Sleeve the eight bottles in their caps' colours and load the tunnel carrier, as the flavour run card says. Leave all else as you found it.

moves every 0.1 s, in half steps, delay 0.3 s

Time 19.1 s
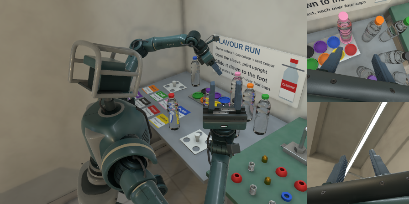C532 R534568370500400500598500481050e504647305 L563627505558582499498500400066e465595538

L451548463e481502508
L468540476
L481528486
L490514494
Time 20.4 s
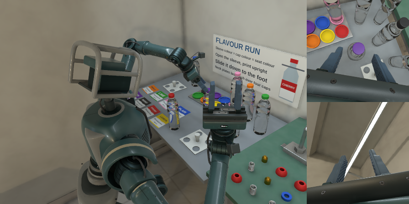C532 R534568370500400500598500481050e504647305 L547641492557582499498500400063e459595541

L522528497502500498500
L518520498
L512512499
L504508501
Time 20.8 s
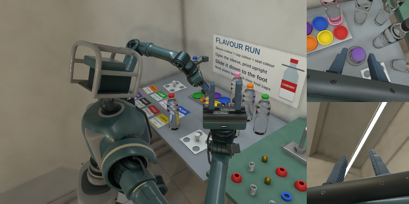C532 R534568370500400500598500481050e504647305 L552647491557582499498500400046e463596540

hold
hold
L500498500500500500460
L500498500500500500460
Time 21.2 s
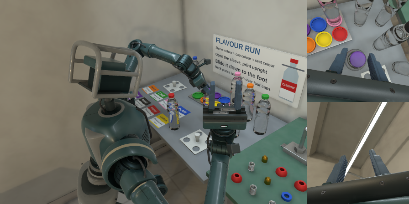C532 R534568370500400500598500481050e504647305 L554649491558582499498500400046e465597539

L500500500500500500460
hold
L500500500
hold
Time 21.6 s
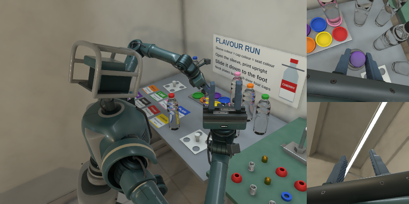C532 R534568370500400500598500481050e504647305 L554649491558582499498500400030e465597539

L500500500
L500494500
L500488500
L503476503
L504468509
L511464524
